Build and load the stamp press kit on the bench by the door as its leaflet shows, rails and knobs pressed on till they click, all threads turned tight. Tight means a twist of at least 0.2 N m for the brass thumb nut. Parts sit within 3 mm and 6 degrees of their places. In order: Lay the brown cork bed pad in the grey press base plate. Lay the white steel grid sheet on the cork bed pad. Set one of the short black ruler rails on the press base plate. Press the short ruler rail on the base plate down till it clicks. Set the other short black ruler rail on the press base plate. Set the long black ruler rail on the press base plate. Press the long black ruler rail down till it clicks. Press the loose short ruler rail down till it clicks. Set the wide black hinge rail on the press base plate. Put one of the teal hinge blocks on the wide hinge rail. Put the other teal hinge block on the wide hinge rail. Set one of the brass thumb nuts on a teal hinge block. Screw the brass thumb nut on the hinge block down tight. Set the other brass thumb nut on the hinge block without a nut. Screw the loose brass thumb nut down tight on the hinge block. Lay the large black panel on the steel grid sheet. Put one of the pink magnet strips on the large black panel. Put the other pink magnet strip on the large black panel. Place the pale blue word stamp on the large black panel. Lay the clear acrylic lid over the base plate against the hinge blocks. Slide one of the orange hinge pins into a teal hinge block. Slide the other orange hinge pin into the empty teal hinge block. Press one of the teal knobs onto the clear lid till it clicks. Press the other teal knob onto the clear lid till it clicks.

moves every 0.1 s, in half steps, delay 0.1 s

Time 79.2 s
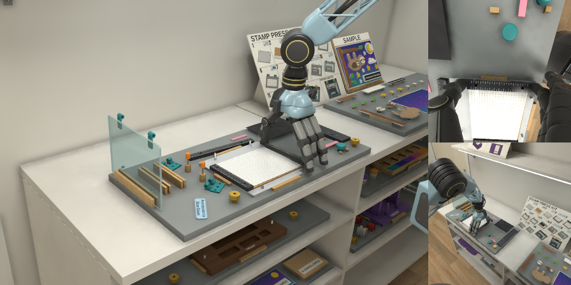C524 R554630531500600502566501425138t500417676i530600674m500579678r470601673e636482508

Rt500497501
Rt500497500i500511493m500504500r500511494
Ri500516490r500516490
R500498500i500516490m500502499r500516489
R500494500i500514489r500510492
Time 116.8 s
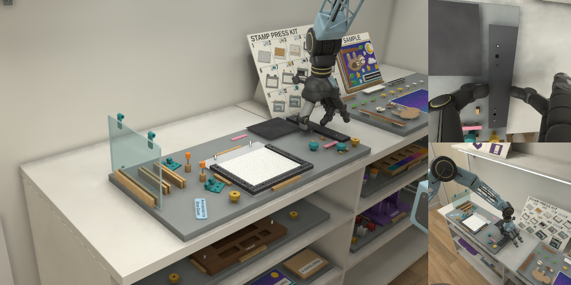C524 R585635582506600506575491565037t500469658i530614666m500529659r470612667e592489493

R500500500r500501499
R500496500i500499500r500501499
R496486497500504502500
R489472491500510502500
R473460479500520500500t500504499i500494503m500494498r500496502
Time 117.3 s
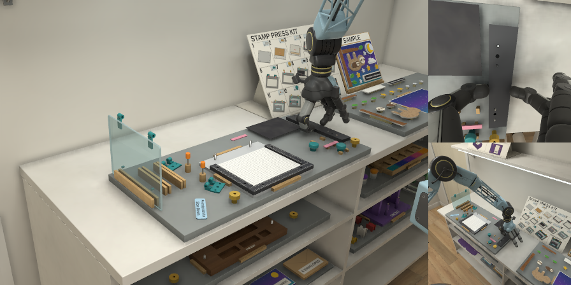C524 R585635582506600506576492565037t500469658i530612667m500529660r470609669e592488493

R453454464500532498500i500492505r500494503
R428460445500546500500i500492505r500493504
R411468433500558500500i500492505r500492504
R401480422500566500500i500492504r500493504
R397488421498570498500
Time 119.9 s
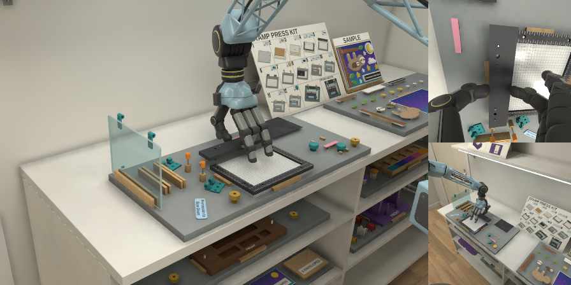C524 R519628531507599490566488426036t500469658i530595676m500529660r470595676e552498446

hold
hold
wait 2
R500500502
R500502502
R500506502
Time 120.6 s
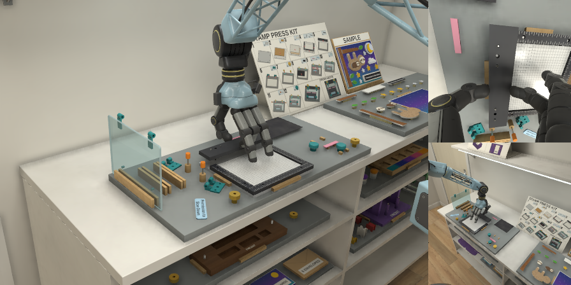C524 R519628531507599490566487426036t500469658i530595676m500529660r470595676e552498447

R500508500
R500510500
R500498500
R500498500
hold
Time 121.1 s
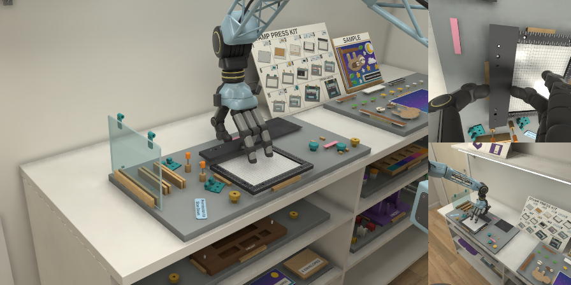C524 R519628531507599490566488426037t500469658i530595676m500529660r470595676e552499447

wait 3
R500500502
R502500502
R502502502
R500502500
R498502500
R498502498
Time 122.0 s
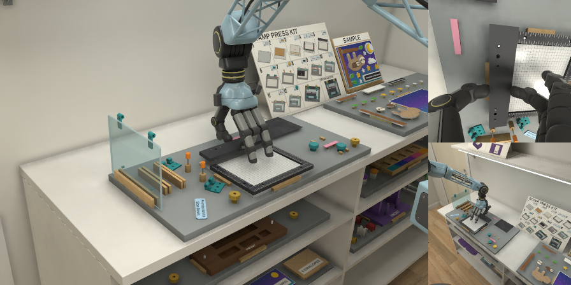C524 R519629531507599490566488426037t500469658i530595676m500530660r470595676e552499448

hold
R499502496
hold
R502502498
hold
R504500501
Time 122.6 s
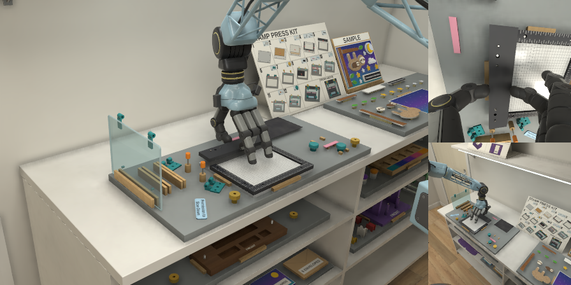C524 R519629531507599490566487426037t500469658i530595676m500529660r470595676e551499447

R502498502
R501498504
hold
hold
R498500502
hold
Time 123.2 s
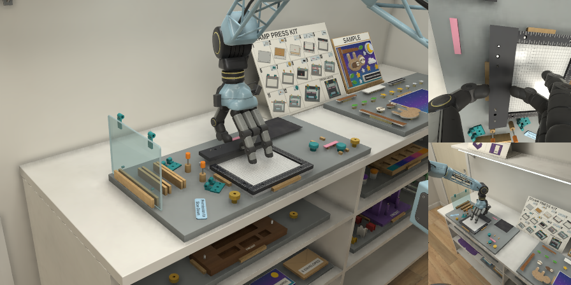C524 R519629531507599490566487426037t500469658i530595676m500529660r470595676e551499448

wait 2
R500500500
R502500498t500503500m500492496r500499500
R502502498
R500506498
R500510500
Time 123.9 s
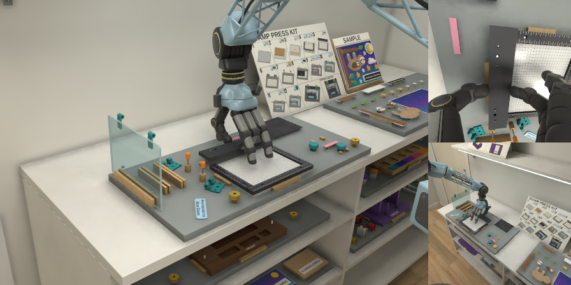C524 R519629531507599490566487426037t500469659i530595676m500529660r470594676e551499448

R500510500
R502510500
R500510500
R500510500
R500510502
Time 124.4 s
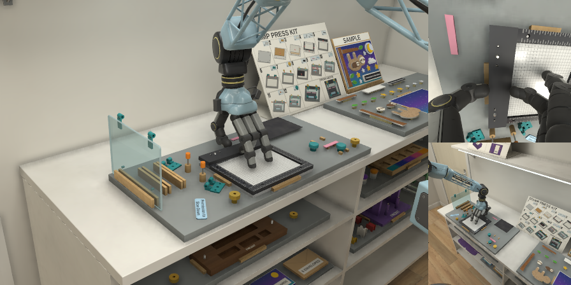C524 R519632531507599490566487426037t500469659i530595676m500529660r470594676e551500448

R502508500
hold
R500504500
R500498500
hold
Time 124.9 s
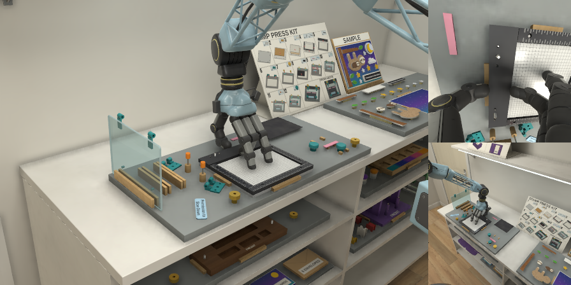C524 R519633531508599489566486426037t500469659i530595676m500529660r470595676e550502449

hold
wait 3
R502502500t500502499m500495498
Rt500501500m500499500
Rt500499500i500499500m500501500
Ri500501500
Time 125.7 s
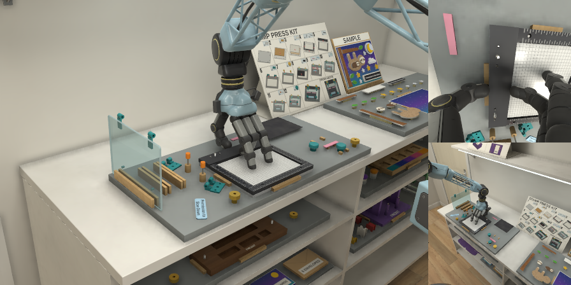C524 R519633531508599489566487426037t500469659i530595676m500529660r470595676e550501449

Rt500498500i500501500m500501500
Rt500498500i500500501m500502500
R500500500t500497500i500499500m500502500
hold
Ri500500499
Ri500499500
hold
R500494500i500498501
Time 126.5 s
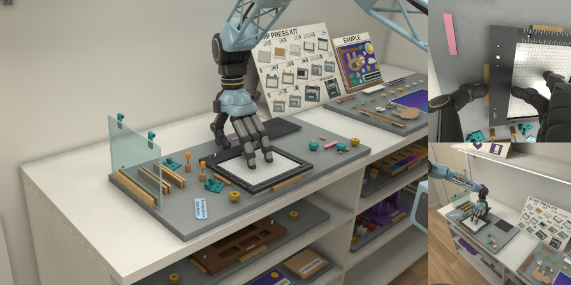C524 R519633531508599489566487426043t500466659i530596675m500532660r470595676e550501449

R500488500
R500484500
R500486500i500513493r500514493
R500492500t500500499i500520489m500501500r500520489
Ri500520488r500522486
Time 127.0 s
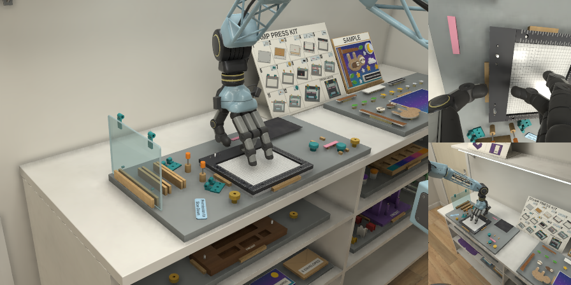C524 R519630531507599490566487426043t500466659i530597675m500532660r470597675e551499448

Ri500518488r500516489
Ri500512491r500512491
hold
R500490502i500504497r500504497
R500476500
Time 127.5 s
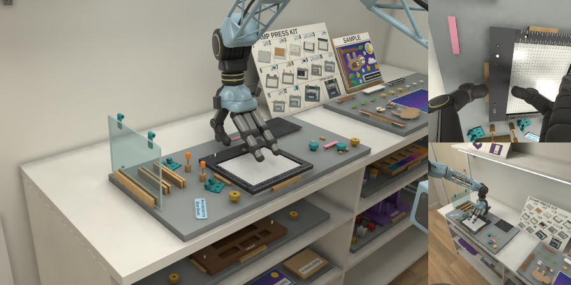C524 R519630531507599490566487426044t500466658i530624658m500533660r470624658e551499448

R498456500
R492438497502498500500r500502498
R473430495504492501500r500502498
R451434492508484503500
R422452488511474505500
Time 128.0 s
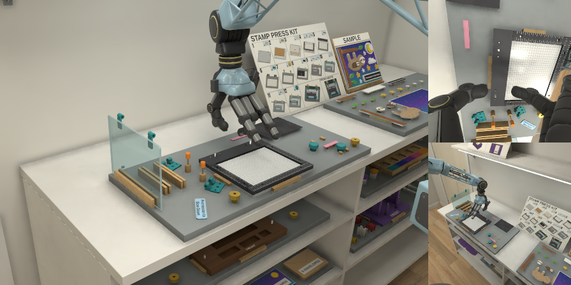C524 R517619530507599491567489427044t500466658i530624657m500533660r470623659e554494445

R399474485515466506500r500503497
R385492483517462508500
R377500482517460510500
R374500480518458514500
R374500480516458514500
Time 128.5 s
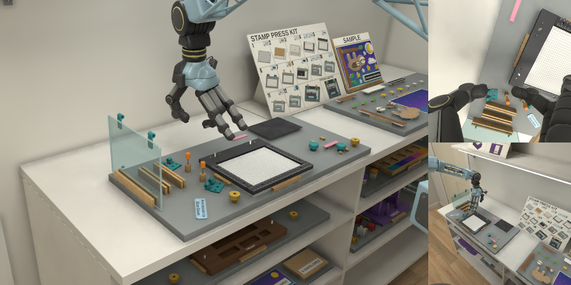C524 R489612527501600506587502451044t500466658i530624657m500533660r470623659e551495438

R374500480516458516500e480528484
R375502484514458516500
R385512485512462517500
R397524487510466517500
R422538492508474515500
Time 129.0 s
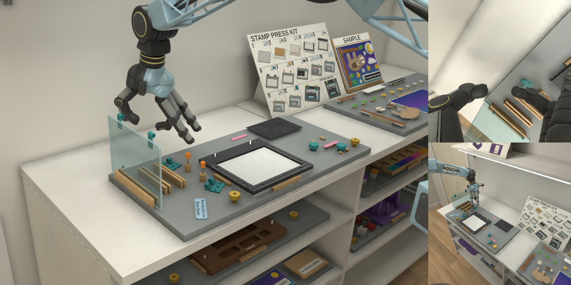C524 R458613522485598516597517485044t500466658i530624657m500533660r470622659e546503436

R445548493506482511500
R471548498503490508500
R490540499502496504500
R500524500
R502512500
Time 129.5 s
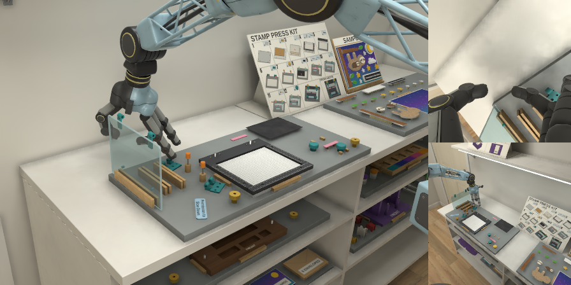C524 R448623521478596517597523497044t500466658i530624657m500533660r470622659e543511438

hold
hold
hold
R499510496
R498522496
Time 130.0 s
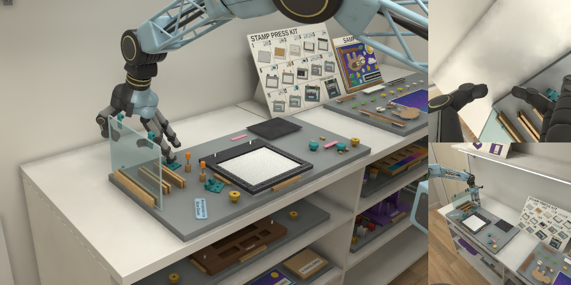C524 R448624521477596517597523497044t500466658i530624657m500533660r470622659e542511438

R499528496498498498500
R500518500
R507508505500500500500r500502498
R513504510r500502498
R520504518r500502497
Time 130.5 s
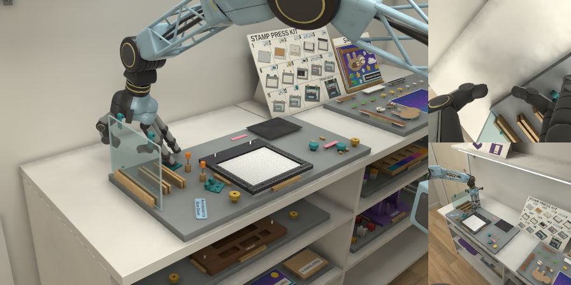C524 R448628521478596516597522497044t500466658i530624657m500533660r470623659e541514439

R527504525r500503497
R530502528
R530502528r500503496
R530502526
R527502523r500503496
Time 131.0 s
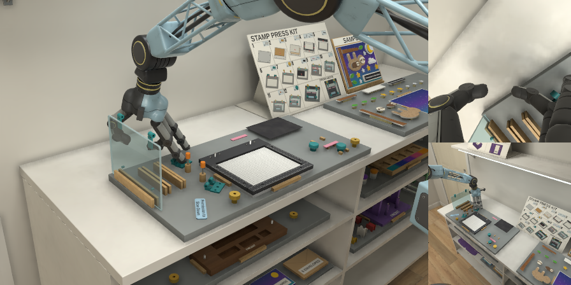C524 R454629526479596516598522497044t500466658i530624657m500533660r470623658e543511442

R516498516r500504496
R507494507r500504495
R502486502r500504495
R502480500r500504494
R500484500r500503497
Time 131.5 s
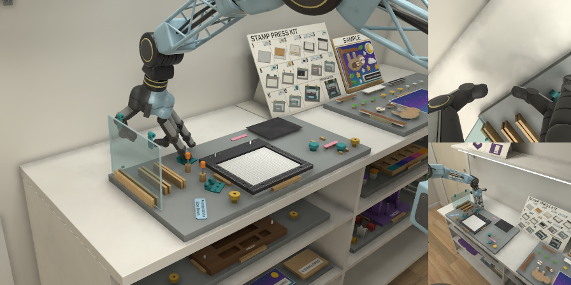C524 R457627529478596517597523497044t500466658i530624657m500533660r470622659e545509444

Rr500503498
R500500500
hold
Rr500501499
hold
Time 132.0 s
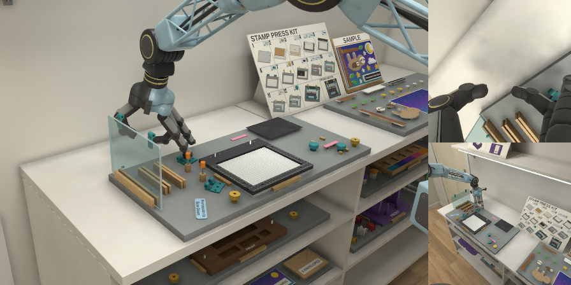C524 R457625529478596517597523497044t500466658i530624657m500533660r470625657e545508443

hold
R510500497498490498500
R520500495497480494500
R539498493497464490500
R555498487494448485500
R572500481493432481500
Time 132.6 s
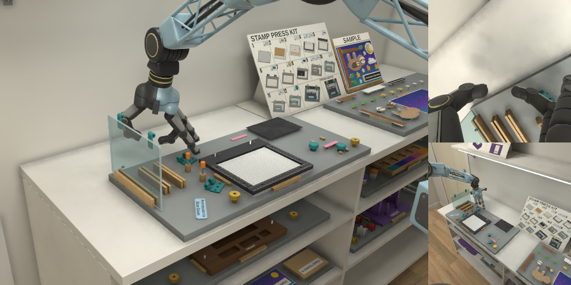C524 R462626527480597512597518514044t500466658i530624657m500533660r470625657e547505446

R582504477495420476500
R585508475497416474500e522472517
R582512477499420474500
R566516479501434480500
R551520485502450484500
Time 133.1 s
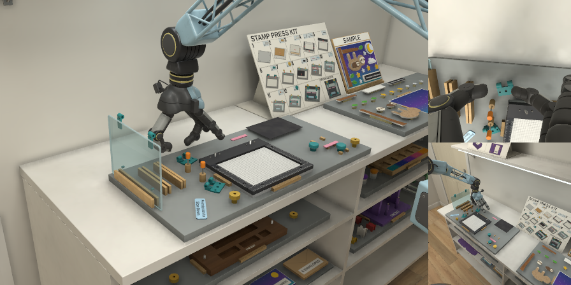C524 R482627522496600502569502572044t500466658i530624657m500533660r470625657e554497452

R533516492503470490500
R518512496501486494500
R506506497
R502502500500498498500
R500500500
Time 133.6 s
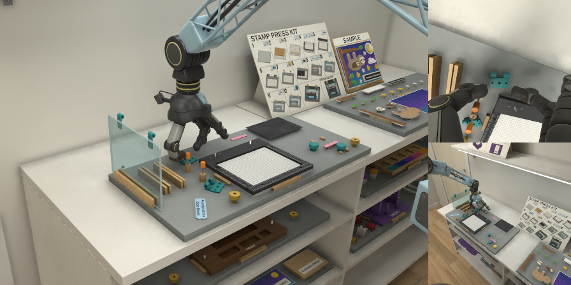C524 R488631520502600503554497584044t500466658i530624657m500533660r470625657e555496451

R500500500500500500500
hold
hold
R498506500
R498514502
R498520502
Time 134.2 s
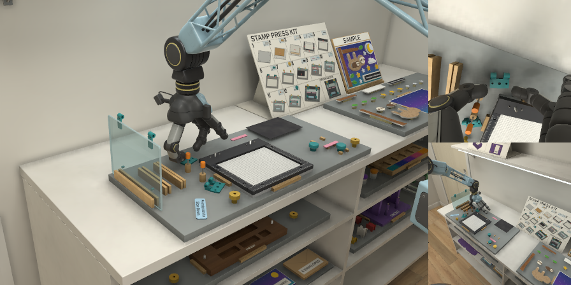C524 R488632520502600503554496584044t500466658i530624657m500533660r470625657e555496451

R498518502
R500510500500498502500
hold
hold
hold
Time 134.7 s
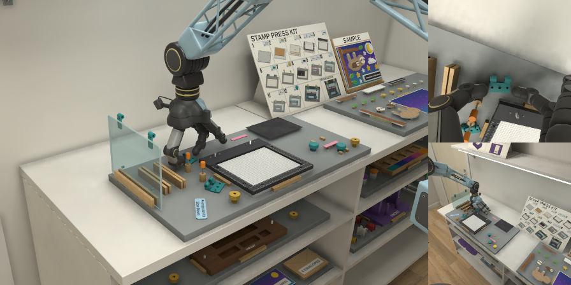C524 R488634521501600503553497585044t500466658i530624657m500533660r470625657e554498452

hold
R500502502
R500506502
R500510500
R500510500
R502506500
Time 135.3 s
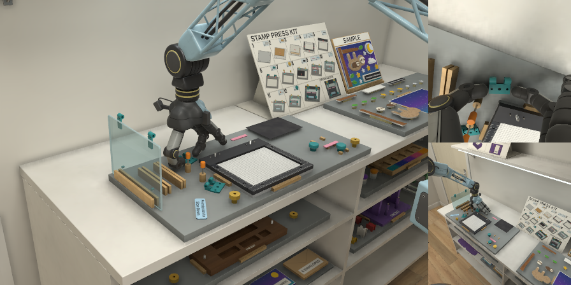C524 R488636521501600503553497585044t500466658i530624657m500533660r470625657e553499453

hold
R500500500
hold
hold
Rt500499501
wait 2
Rt500503500m500498500
Rt500506500m500495500
hold
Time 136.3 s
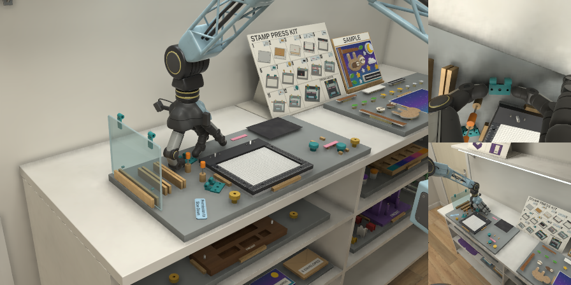C524 R488636521501600503553497585042t500466658i530624657m500532660r470625657e553499453

Rt500505500m500495500
Rm500495500
Rt500500499i500499501m500497499r500498502
Ri500495504r500494505
R502502500i500494505r500493506
Ri500494505
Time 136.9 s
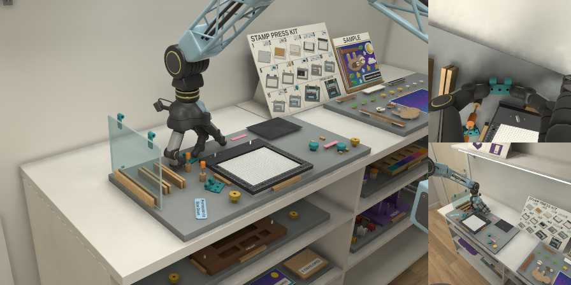C524 R488636521501600503553497585036t500469658i530623658m500528660r470623658e553499453

Ri500493505r500494505
hold
Rt500502499i500495504m500497499
Ri500496503r500499500
hold
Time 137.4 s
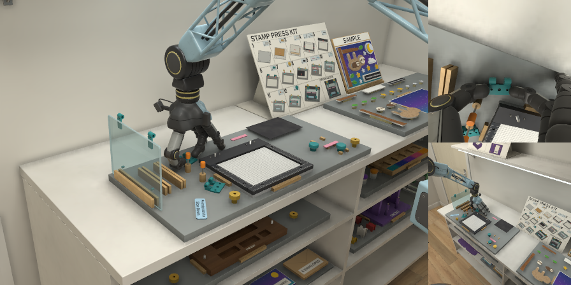C524 R488636521501600503553497585036t500469657i530614665m500528660r470615665e553499453

R500498500
R500494500t500502500r500496503
R500478500
R502458500
R504440499500490500500
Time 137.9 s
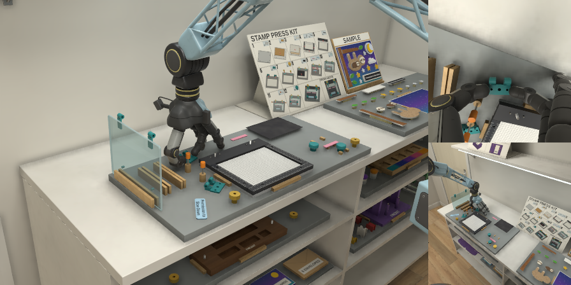C524 R488634521501600503553497585036t500469658i530611667m500528660r470612667e554498452

R506432499500476498500
R510438501500456498500
R516454502498436500500
R520474501498418500500
R520486501498408500500
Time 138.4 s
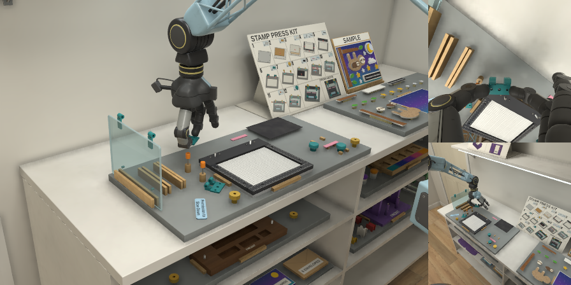C524 R490620521500600504520496598036t500469658i530611668m500528660r470610668e561488453

R520494499500404498500
R522496499500402500500
R522498499498402500500
R522498501498400500500
R522498501498400500500
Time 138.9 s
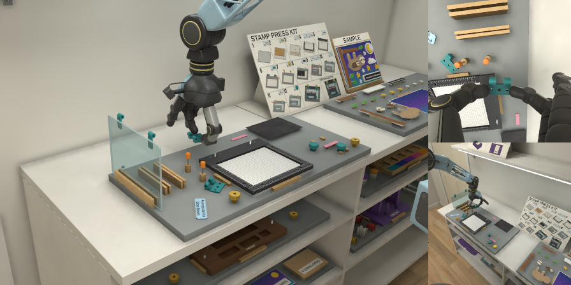C524 R495619521498600503447496585036t500469658i530611668m500528660r470610668e571482462

R522500501500402500500
R522498501500402500500
R520500501498402500500
R522500501498402500500
R523500503498402500500
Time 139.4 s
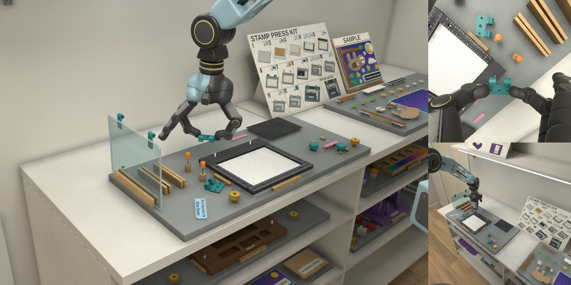C524 R501618521497600500400496507036t500469658i530611668m500528660r470610668e581479473

R520504501500408500500
R518516500500416500500
R514528498498434500500
R510534499498456500500
R504534501500476500500
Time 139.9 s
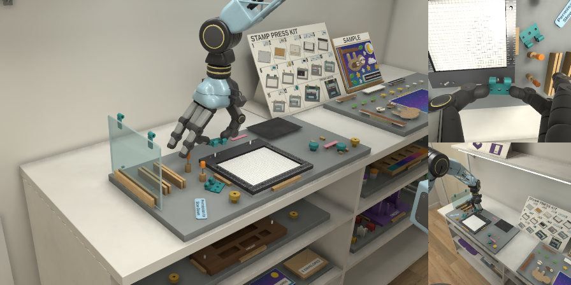C524 R505622521497600498420497440036t500469658i530611668m500528660r470610668e589481483

R502528500
R500514500
R502506500
hold
hold
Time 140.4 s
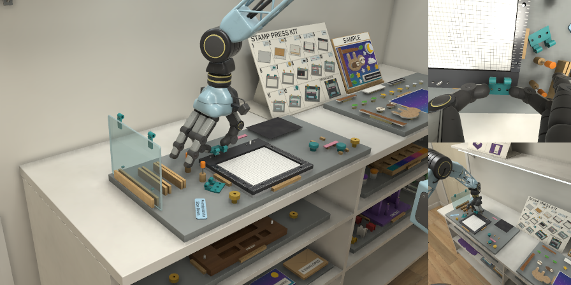C524 R506627521497600498424497435036t500469658i530611668m500528660r470610668e589484486

hold
R500504502500498500500
R502510502
R502510502
hold
hold
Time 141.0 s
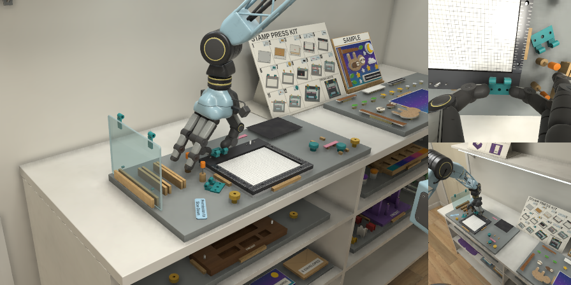C524 R506628522498600498425497434036t500469658i530611668m500528660r470610668e588485487

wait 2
R500500500
R500502500
R500504500
R500508500
R500510500
R500510500
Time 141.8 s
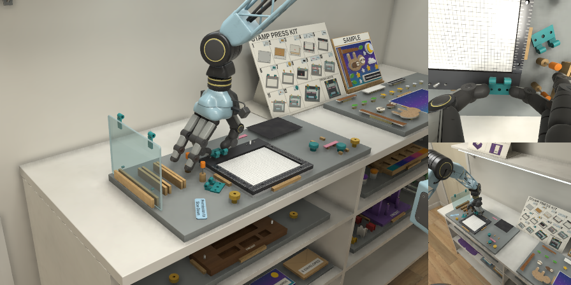C524 R506629522497600498425497434036t500469658i530611668m500528660r470610668e588485487

R500508502
R502508500
R502508500
R502508500
hold
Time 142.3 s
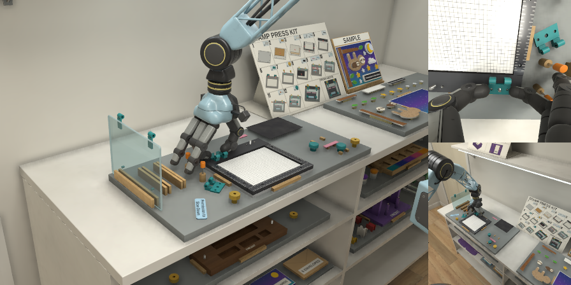C524 R506632522497600498425497434036t500469658i530611668m500528660r470610668e587487487

hold
R500500500
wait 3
Rt500501499m500499500
Rt500501500
Rt500499500m500501500
hold
Rt500498500m500502500
Rt500498500m500502500
Rt500496500m500503500
Rt500496500
Rt500496500
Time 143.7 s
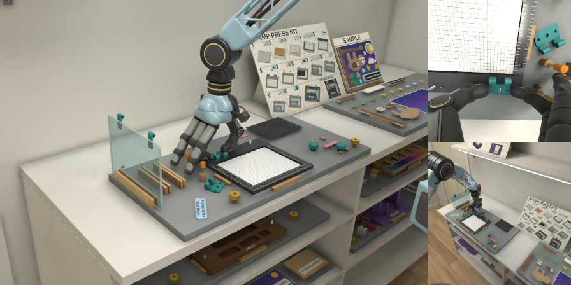C524 R506632522497600498425497434040t500467658i530611668m500530660r470610668e587487487

hold
R500498500t500497501
R500492500
R500486500t500499501
R502480500t500502500i500506496r500506495
R500482500i500510493r500510492
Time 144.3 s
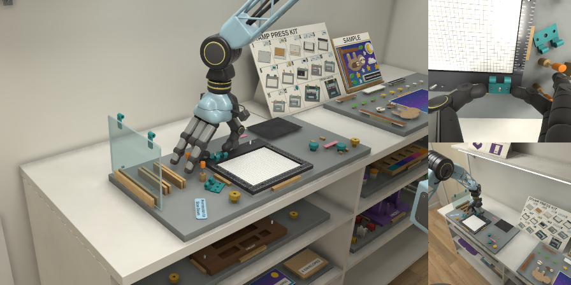C524 R506631522497600498425497434046t500463658i530611668m500532660r470610668e587486487

R500488500i500511492m500501500r500511491
Ri500508493r500509493
hold
Ri500504496r500503497
Rt500499500i500504496m500499500r500502499
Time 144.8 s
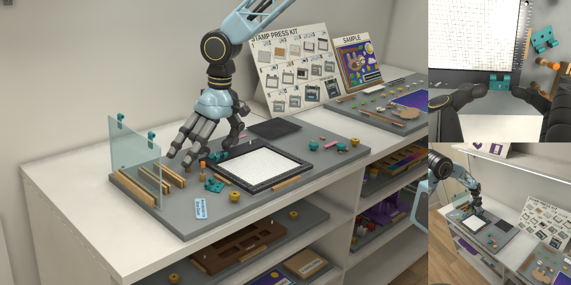C524 R506628522497600498425497434044t500465658i530620661m500533660r470623658e588485487

R500490500t500503500m500497500
R500474498t500499500i500503497m500498499r500500501
R498458482500492500500i500504496m500499500r500500501
R497452462500482500500t500501500m500499500
R493456430502466500500t500503500
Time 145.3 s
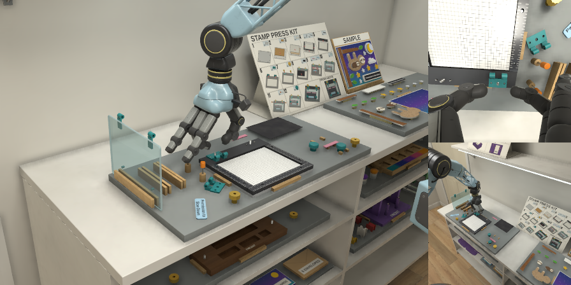C524 R506624521497600498426497433042t500465658i530620661m500530660r470625657e590482485

R491470402502454498500r500501499
R488492389502448498500
R488516393502450498500
R491536418502462498500
R495546444502474500500
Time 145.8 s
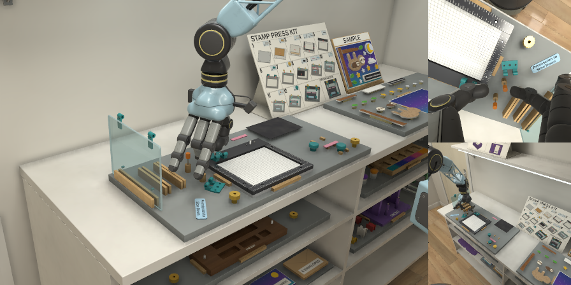C524 R503620496499600500459499409039t500467658i530620661m500530660r470625657e590476477

R498544472500488500500
R501532490
R502518498
hold
hold
